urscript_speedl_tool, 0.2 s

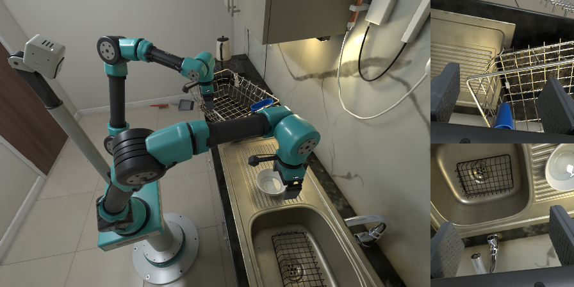R 173 539 359, 0 100 0, -9 0 100, 94. L -76 547 842, 1 100 -1, -14 2 99, 85. Camera 1737, -6 70 71, 100 8 0

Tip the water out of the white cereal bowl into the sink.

speedl(in_tool([-0.027, -0.151, -0.074, 0.00, 0.00, 0.25]), a=5) # right
rq_move(0) # right
speedl(in_tool([-0.122, -0.158, 0.056, 0.19, -0.10, -0.45]), a=5) # left
rq_move(41) # left
